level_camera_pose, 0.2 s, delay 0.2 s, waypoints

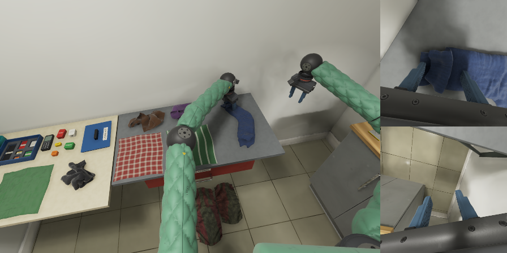R 519 734 806, 0 100 0, -60 0 80, 47. L 189 862 912, 15 98 10, 56 0 -83, 70. Base. Camera 1645, -6 75 65, 100 7 0
R630684451500600500440500580047 L547716478515598510556500417070 B500500500

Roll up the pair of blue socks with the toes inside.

R630684451499600500440500580047
